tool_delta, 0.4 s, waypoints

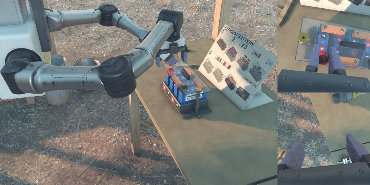R 110 626 1084, 4 100 6, 98 -5 20, 94. L 147 805 1395, 62 76 21, 32 0 -95, 21. Base. Camera 1843, -2 58 81, 100 3 0

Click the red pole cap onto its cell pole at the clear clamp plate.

R500500499 L495500506499499501479 B500500500
